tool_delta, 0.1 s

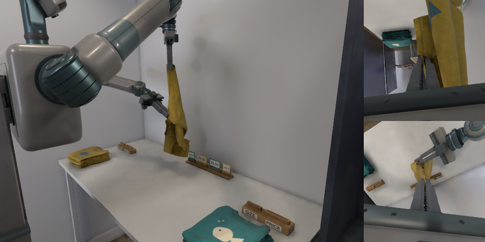R -59 -2 1204, 0 100 -1, -12 1 99, 3. L -77 231 1166, 64 47 -61, 69 0 72, 7. Base. Camera 582, 0 22 98, 100 2 0

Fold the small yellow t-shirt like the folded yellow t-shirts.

R500500500500500500498 L499499499500500500496 B500500500
